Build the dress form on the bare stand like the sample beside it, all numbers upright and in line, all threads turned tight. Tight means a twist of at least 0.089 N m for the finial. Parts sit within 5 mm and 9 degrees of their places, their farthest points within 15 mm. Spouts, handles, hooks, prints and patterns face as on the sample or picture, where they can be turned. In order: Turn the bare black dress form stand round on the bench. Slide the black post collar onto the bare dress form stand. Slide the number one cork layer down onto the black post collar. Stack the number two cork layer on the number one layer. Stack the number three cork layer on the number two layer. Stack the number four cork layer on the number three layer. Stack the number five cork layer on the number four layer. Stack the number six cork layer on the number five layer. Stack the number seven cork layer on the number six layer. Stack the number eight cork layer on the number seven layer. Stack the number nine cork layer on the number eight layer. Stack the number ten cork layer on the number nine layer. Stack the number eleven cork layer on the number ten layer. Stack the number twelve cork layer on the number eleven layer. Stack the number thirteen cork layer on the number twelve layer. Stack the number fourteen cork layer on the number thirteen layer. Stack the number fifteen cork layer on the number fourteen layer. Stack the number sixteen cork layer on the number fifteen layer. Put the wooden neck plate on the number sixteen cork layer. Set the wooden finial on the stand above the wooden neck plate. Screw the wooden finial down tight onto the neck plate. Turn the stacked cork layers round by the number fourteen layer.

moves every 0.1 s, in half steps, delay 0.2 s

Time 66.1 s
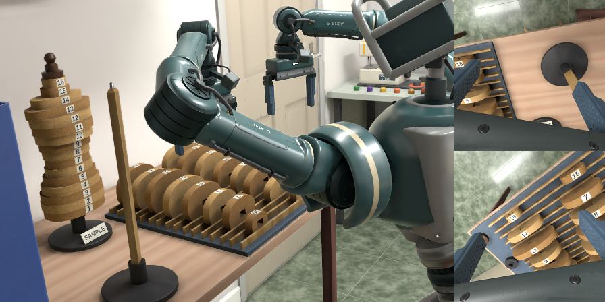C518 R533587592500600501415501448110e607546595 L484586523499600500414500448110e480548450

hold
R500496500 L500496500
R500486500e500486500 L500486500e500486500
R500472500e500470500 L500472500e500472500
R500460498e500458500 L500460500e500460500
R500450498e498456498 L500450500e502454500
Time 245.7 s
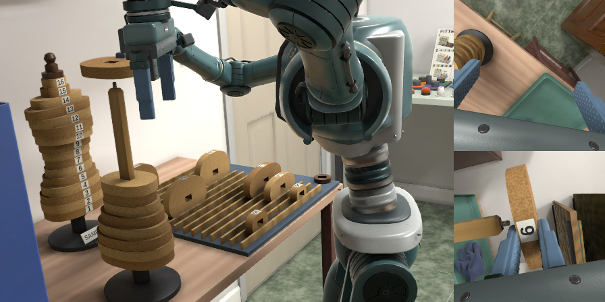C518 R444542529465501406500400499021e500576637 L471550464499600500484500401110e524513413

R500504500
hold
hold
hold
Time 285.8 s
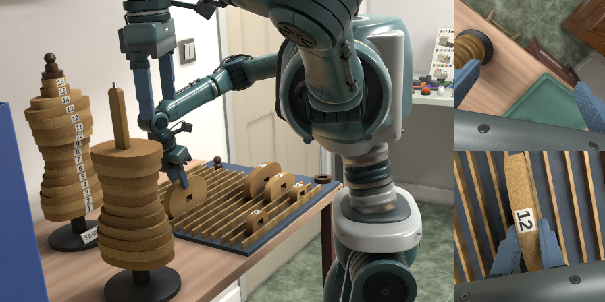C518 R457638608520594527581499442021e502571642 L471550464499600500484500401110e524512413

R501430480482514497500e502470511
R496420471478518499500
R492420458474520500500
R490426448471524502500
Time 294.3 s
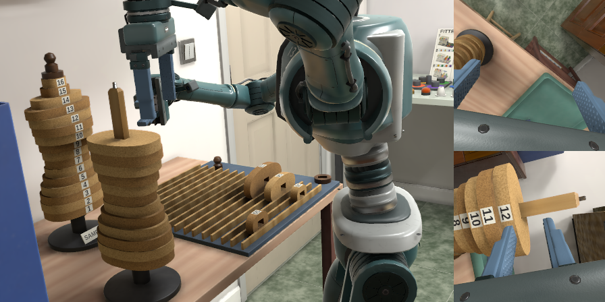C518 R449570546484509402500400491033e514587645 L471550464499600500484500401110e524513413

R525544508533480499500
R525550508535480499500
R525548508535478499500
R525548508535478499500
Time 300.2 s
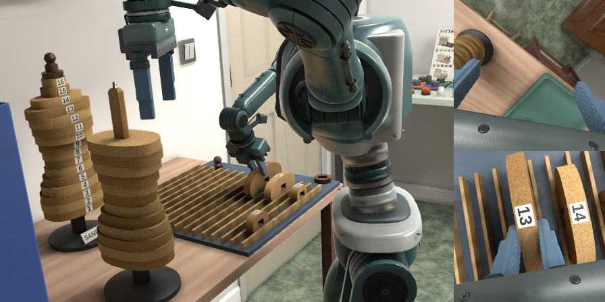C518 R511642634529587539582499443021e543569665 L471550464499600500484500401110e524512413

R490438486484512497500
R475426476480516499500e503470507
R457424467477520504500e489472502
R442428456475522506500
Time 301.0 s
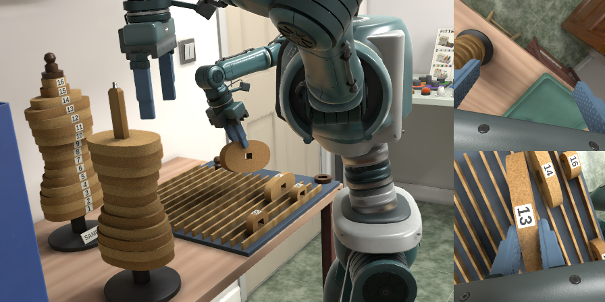C518 R496616621530595505567483427021e538561665 L471550464499600500484500401110e524512413

R417442438470526511500
R419438437470524509500
R429434434469524505500
R440428432469522503500
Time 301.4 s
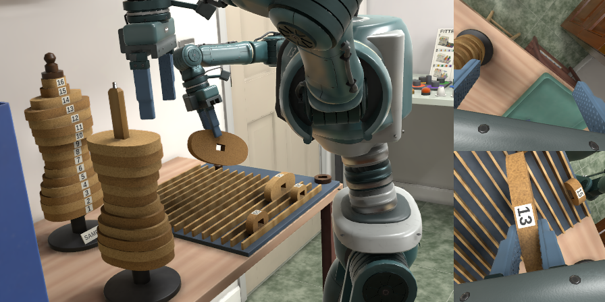C518 R479603607523595480554471421021e528561661 L471550464499600500484500401110e524512413

R453422428468520499500
R463416425466516497500e462486482
R471412425464514494500e466482483
R476410423463514492500
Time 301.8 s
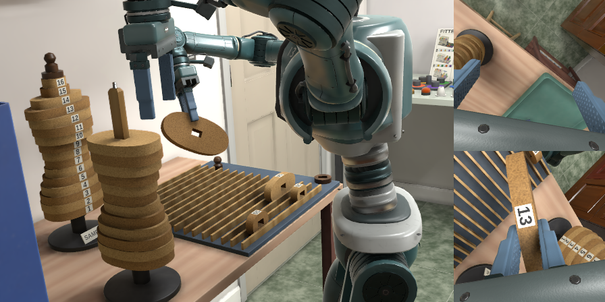C518 R469587592519588456543452424021e519559657 L471550464499600500484500401110e524512413

R478408422463514492500
R478408422463514492500
R478406424463514492500
R476406423463516492500
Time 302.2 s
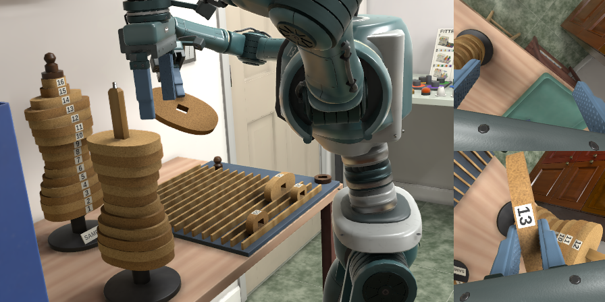C518 R464568576519572433533431435021e512557653 L471550464499600500484500401110e524512413

R476410423464516494500
R474414423465514492500e470492475
R468424422463514492500
R462438421463516490500
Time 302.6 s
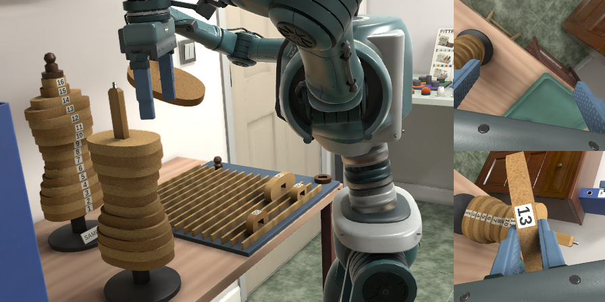C518 R460549560515551415522415453021e505556647 L471550464499600500484500401110e524512413

R456456418463516490500
R451472415465514488500
R448488419465514488500e468532458
R453502428467516491500
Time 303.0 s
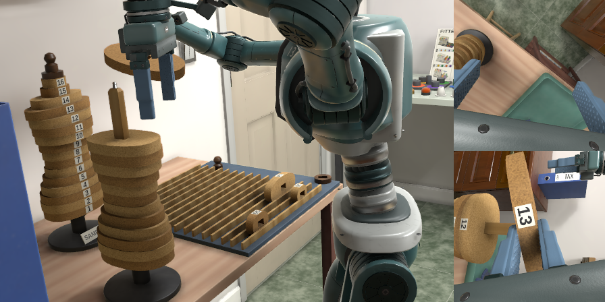C518 R450538541508524403509403477021e498559639 L471550464499600500484500401110e524512413

R460514443471516491500
R472520459477512494500
R481520477483510495500
R492518489490506498500
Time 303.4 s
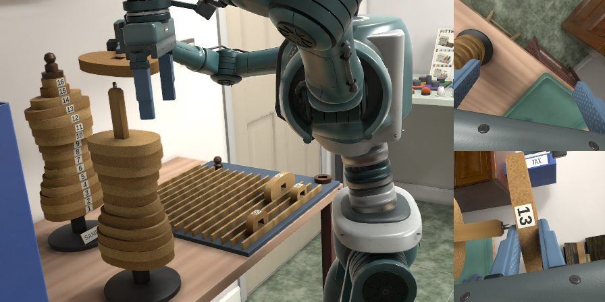C518 R443540530499504400502400496021e494568632 L471550464499600500484500401110e524512413

R498514498494504499500
hold
hold
hold
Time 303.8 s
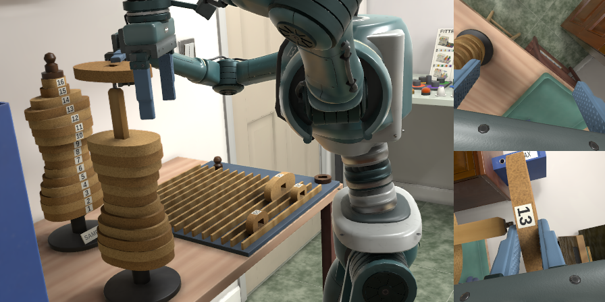C518 R442543529497500400501400500021e495572632 L471550464499600500484500401110e524512413

hold
R500502500
R500506502500498500500
R500510502
R500510502
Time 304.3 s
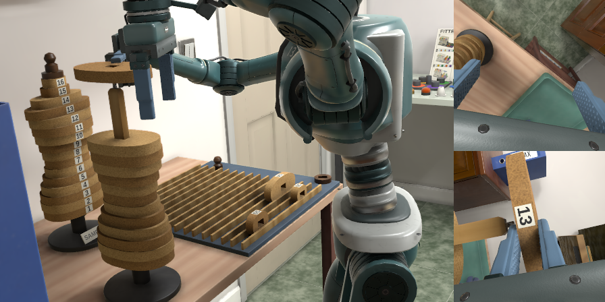C518 R442543529497500400501400500021e495572632 L471550464499600500484500401110e524512413

R500510500
R500510500
R500510500
R502510500500498500500
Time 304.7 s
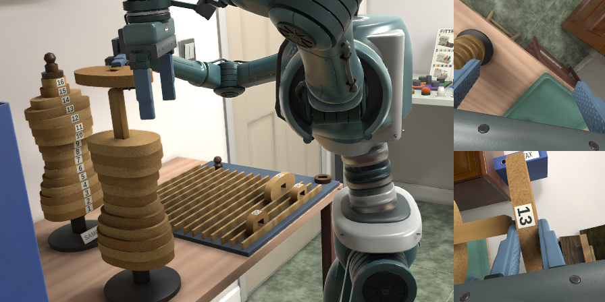C518 R442545529498500400501400500021e495574632 L471550464499600500484500401110e524512413

R502510500
R500510500
R500510500
R500512500
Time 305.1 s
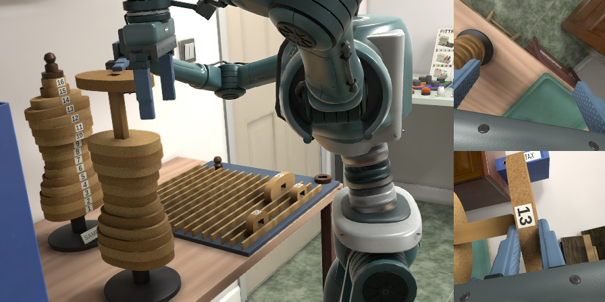C518 R442547529498500400501400500021e496575632 L471550464499600500484500401110e524512413

R500510500
R500510500
R500508500
hold
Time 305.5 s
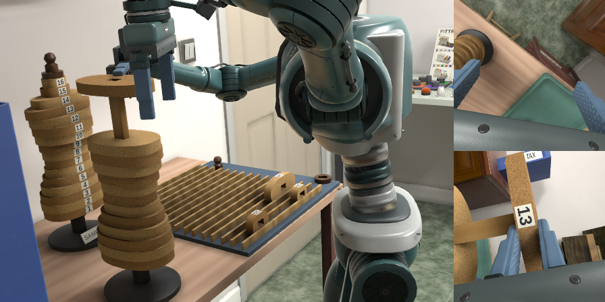C518 R442550530498500400501400500021e496577631 L471550464499600500484500401110e524512413

hold
hold
R500512500
R500526500
R502546500
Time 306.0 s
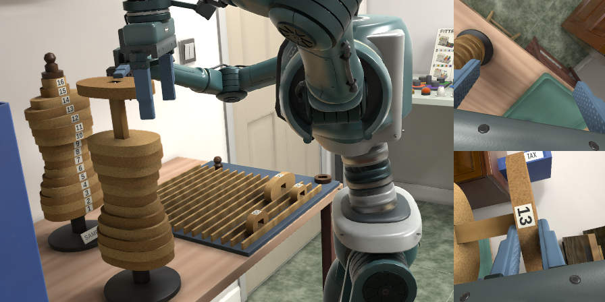C518 R442551529498500400501400499021e496577631 L471550464499600500484500401110e524512413

R502558500e514528502
R502560498500502500500
R502550498
R502532498
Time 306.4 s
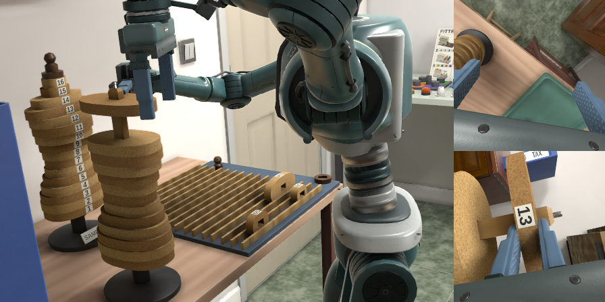C518 R442563530497500400500400500021e499583632 L471550464499600500484500401110e524512413

R502520498500498500500
hold
hold
R502500498
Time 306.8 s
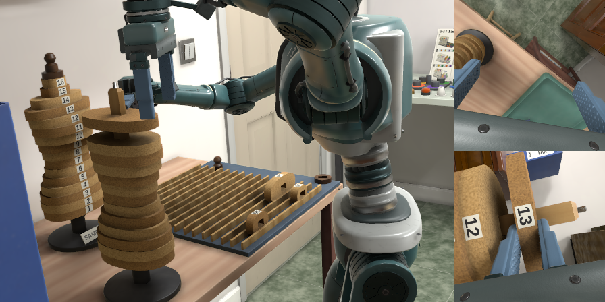C518 R442567530497500400500400500021e500586631 L471550464499600500484500401110e524512413

hold
R502500498500500500512
hold
hold
hold
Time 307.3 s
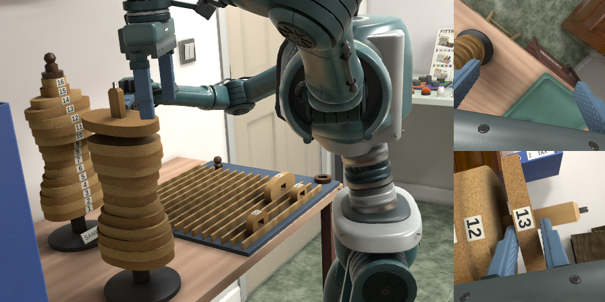C518 R442567529497500400500400500033e500586631 L471550464499600500484500401110e524512413

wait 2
R499498506
R500498512
R500498524
R503498535
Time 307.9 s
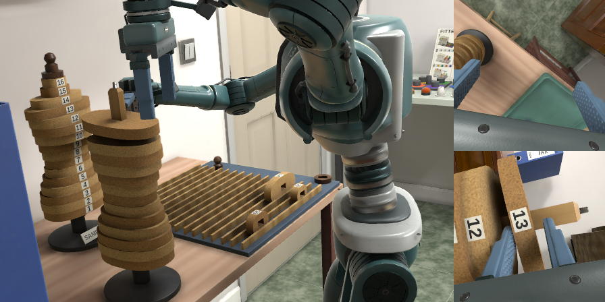C518 R442567530497500400500400500033e501586632 L471550464499600500484500401110e524512413

R505494547502498500500
R506488554504496501500
R508490550508494499500
R514500541514490500500e504468525
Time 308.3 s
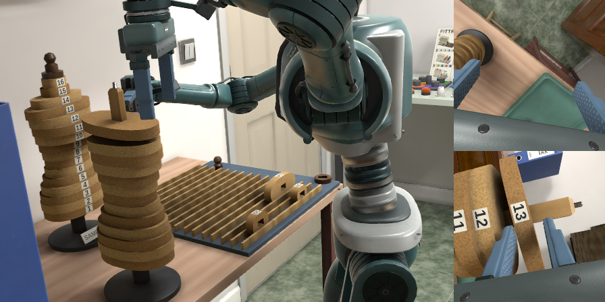C518 R443566539498502400501400498033e503585636 L471550464499600500484500401110e524512413

R520510529522486501500e499462520
R525520520528482500500
R531536511533480499500
R534550505535480499500
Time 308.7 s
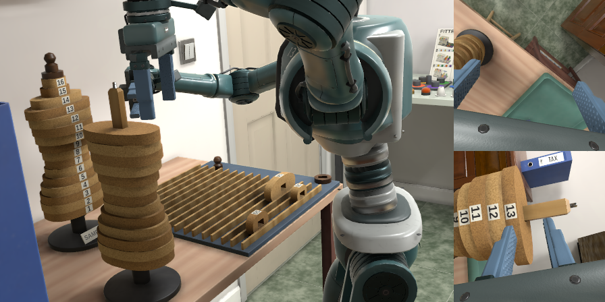C518 R446567546507516402502401484033e504578640 L471550464499600500484500401110e524512413

R536556504535480499500
R538554504535480499500
R538554504535480499500
R536554506535480499500
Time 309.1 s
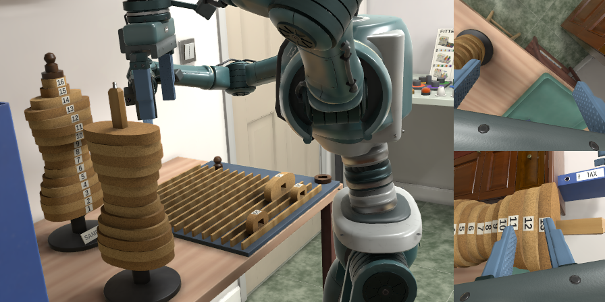C518 R454578547521540411506408461033e502574640 L471550464499600500484500401110e524512413

R535554508535480499500e485476492
R537554512535478499500
R540554518535478499500
R542556527535480499500
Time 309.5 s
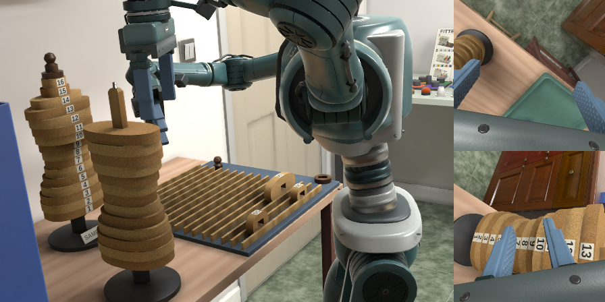C518 R461590549533560427514421441033e499569639 L471550464499600500484500401110e524512413

R544556539535480499500
R547556550535478499500
R550556556535478499500
R553556559535478499500e510490514
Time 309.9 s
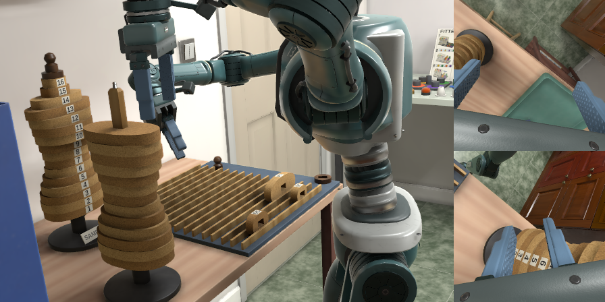C518 R470602556542576450524437426033e499568639 L471550464499600500484500401110e524512413

R555554563533478499500e512488516
R554550567531476499500
R559544572531474499500
R562540579529472498500
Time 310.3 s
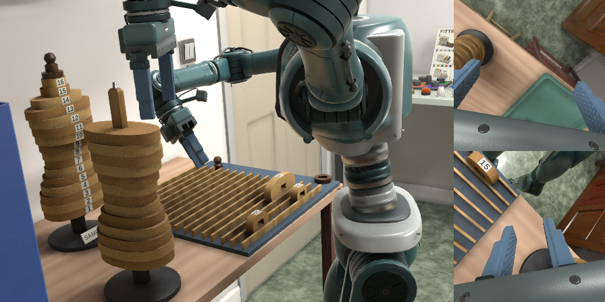C518 R481613570547585476536456418033e502566643 L471550464499600500484500401110e524513413

R567534586527472498500
R571530590526470500500
R573526591524470500500
R572526592525468498500e545490535
